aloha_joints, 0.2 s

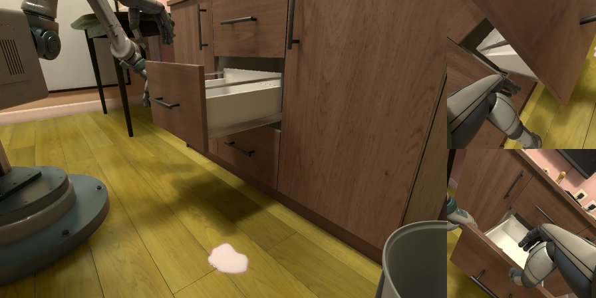R joints 159 9 43 106 -19 -21 9, 493 115 547, 13 15 -98, 66 72 20, 48, tips 15 16 122, 21 79 123, 5 79 123, -12 80 120, -28 81 107. L joints 166 8 -20 142 -19 17 1, 416 311 335, -1 0 -100, -98 -21 1, 93, tips 15 10 122, 21 -103 119, 4 -105 123, -13 -106 119, -28 -102 98. Torso joints 208. Camera 751 -608 533, -10 92 -38, 99 10 -3
[2.892, 0.132, -0.355, 2.485, -0.335, 0.302, 0.024, 1.00, 0.015, 0.010, 0.122, 0.021, -0.103, 0.119, 0.004, -0.105, 0.123, -0.013, -0.106, 0.119, -0.028, -0.102, 0.098, 2.783, 0.158, 0.751, 1.843, -0.336, -0.367, 0.153, 0.51, 0.015, 0.016, 0.122, 0.021, 0.079, 0.123, 0.005, 0.079, 0.123, -0.012, 0.080, 0.120, -0.028, 0.081, 0.107, 0.208]

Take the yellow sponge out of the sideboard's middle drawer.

[2.893, 0.134, -0.355, 2.485, -0.336, 0.301, 0.024, 1.00, 0.015, 0.010, 0.122, 0.021, -0.103, 0.119, 0.004, -0.105, 0.123, -0.013, -0.106, 0.119, -0.028, -0.102, 0.098, 2.653, 0.010, 0.779, 1.538, -0.228, -0.647, 0.221, 0.51, 0.015, 0.016, 0.121, 0.021, 0.079, 0.122, 0.005, 0.079, 0.123, -0.012, 0.080, 0.119, -0.027, 0.081, 0.107, 0.208]
